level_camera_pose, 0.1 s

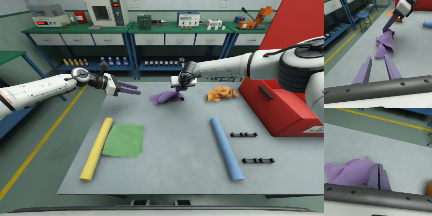R 103 442 559, -5 82 57, 100 0 9, 2. L -144 390 487, 71 57 40, 50 -1 -87, 41. Base. Head 0 48. Camera 1300, 0 74 67, 100 0 0
R526610390495582557600500509002 L464597372571557540550499413041 B500500500 E500500

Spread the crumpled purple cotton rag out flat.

R526610390495582557600500509000 L464597371
